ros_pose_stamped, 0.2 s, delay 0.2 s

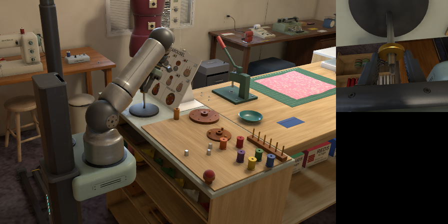R 412 397 127, -50 0 -87, 1 -100 0, 36. Base. Camera -342 -1039 786, 48 76 -44, 85 -52 3
pose: {position: {x: 0.4116, y: 0.3970, z: 0.1269}, orientation: {x: 0.966, y: 0.003, z: -0.259, w: 0.002}}
gripper: {position: 0.0364}
base: {forward: 0.0000, left: 0.0000, turn_left: 0.000}

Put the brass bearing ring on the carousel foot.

pose: {position: {x: 0.4123, y: 0.3972, z: 0.0647}, orientation: {x: 0.966, y: 0.002, z: -0.259, w: 0.000}}
gripper: {position: 0.0263}
base: {forward: 0.0000, left: 0.0002, turn_left: 0.000}
